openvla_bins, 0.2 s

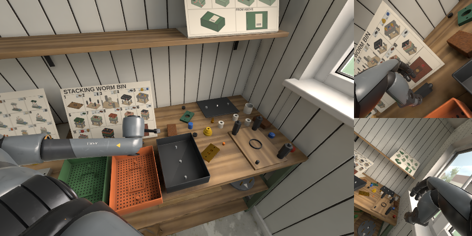R 538 150 91, -10 24 97, -13 -97 22, 44, tips 16 16 123, 26 76 124, 6 77 125, -13 40 66. L -199 92 710, -19 71 68, 27 70 -66, 49, tips 17 -14 124, 26 -79 124, 6 -79 124, -13 -40 67. Base. Head 30 42. Camera 618, 0 -74 -67

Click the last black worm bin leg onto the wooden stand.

128 128 128 128 128 128 117 128 128 128 128 128 128 128 128 128 128 128 128 127 144 144 128 130 128 130 128 128 128 128 128 128 128 128 128 128 128 128 128 128 128 128 128
